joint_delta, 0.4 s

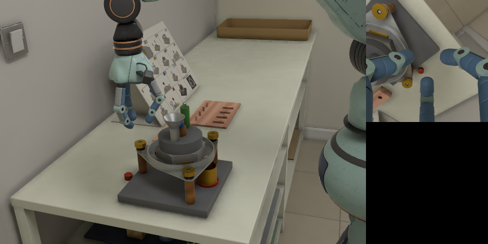R joints -26 32 83 0 62 7, 501 247 264, -3 2 -100, 95 32 -2, 36, tips 0 -26 146, 23 13 147, -22 13 147. Torso joints 318. Base. Camera 88 1029 647, 33 -85 -41, -94 -34 -5

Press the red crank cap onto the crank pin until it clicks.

R554595408512515615501t500500500i500500500m500500500 B500500500
